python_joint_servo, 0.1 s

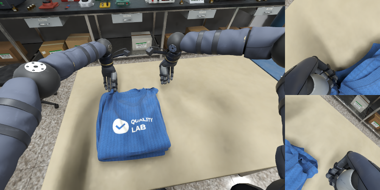R joints 106 34 -118 85 94 -63 50, 592 -178 102, -37 0 -93, 93 1 -37, 0, tips 12 45 121, 22 50 126, 3 53 126, -13 51 121, -27 53 109. L joints 90 4 -112 34 112 -85 28, 613 85 55, -71 0 -71, -71 0 71, 0, tips 17 -52 120, 21 -58 126, 3 -48 124, -13 -50 122, -28 -52 110. Torso joints 638. Base. Head -7 49. Camera 128 -9 547, 66 -8 -75, -12 -99 0
right.servo_j([1.848, 0.586, -2.055, 1.480, 1.634, -1.096, 0.871])
right.gripper.move(0.000)
right.move_thumb(0.012, 0.045, 0.121)
right.move_index(0.022, 0.050, 0.126)
right.move_middle(0.003, 0.053, 0.126)
right.move_ring(-0.013, 0.051, 0.121)
right.move_little(-0.027, 0.053, 0.109)
left.servo_j([1.564, 0.065, -1.959, 0.598, 1.957, -1.475, 0.489])
left.gripper.move(0.000)
left.move_thumb(0.017, -0.052, 0.120)
left.move_index(0.021, -0.058, 0.126)
left.move_middle(0.003, -0.048, 0.124)
left.move_ring(-0.013, -0.050, 0.122)
left.move_little(-0.028, -0.052, 0.110)
torso.move(0.638)
base.move(0.000, 0.000, 0.000)
head.move(-0.121, 0.850)

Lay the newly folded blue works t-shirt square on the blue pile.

right.move_thumb(0.013, 0.045, 0.122)
right.move_middle(0.004, 0.051, 0.125)
left.servo_j([1.565, 0.065, -1.959, 0.597, 1.957, -1.476, 0.489])
left.gripper.move(0.021)
left.move_thumb(0.015, -0.026, 0.125)
left.move_index(0.021, -0.067, 0.126)
left.move_middle(0.003, -0.067, 0.126)
left.move_ring(-0.013, -0.069, 0.123)
left.move_little(-0.028, -0.067, 0.110)
head.move(-0.119, 0.850)
